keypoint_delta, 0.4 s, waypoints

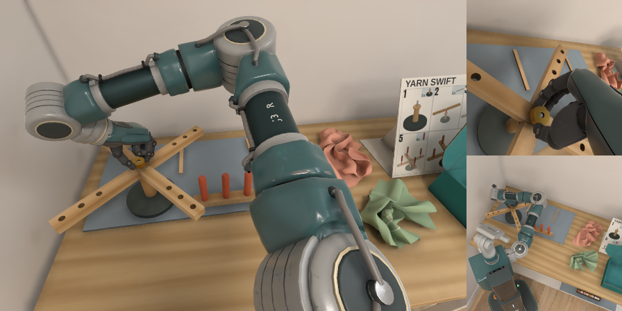R -234 395 403, -1 100 0, 60 1 80, 22, tips 11 28 124, 24 64 125, 7 65 125, -10 42 56, -21 41 51. Base. Head -58 43. Camera 555, 0 69 73, 100 0 0

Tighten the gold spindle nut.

R502500499503500521494499482t509527491i498488496m499486495r500500499l500501499
